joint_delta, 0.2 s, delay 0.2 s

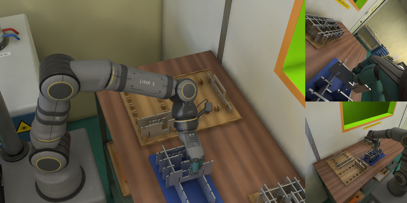R joints 14 7 7 109 -45 71 106, 415 -165 123, -4 -8 -100, -8 -99 8, 0, tips 13 33 105, 19 44 106, 4 46 105. Torso joints 492. Base. Camera 116 -702 1015, 22 65 -72, 95 -32 0

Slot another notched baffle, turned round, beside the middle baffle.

R498519498519488474529501t503511496i498492497m499497499 B500500500
